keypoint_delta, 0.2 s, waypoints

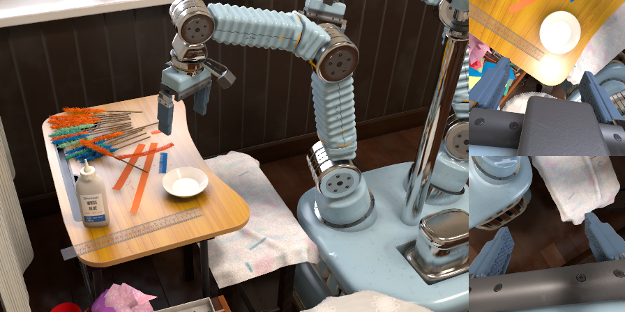R 218 685 1386, -19 93 -30, -98 -21 -2, 94. L -97 664 1016, -12 99 6, 63 2 77, 94. Camera 894, 1 60 80, 100 -1 0

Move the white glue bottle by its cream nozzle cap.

R478518490477492463481481497 L475503487470498512503497489
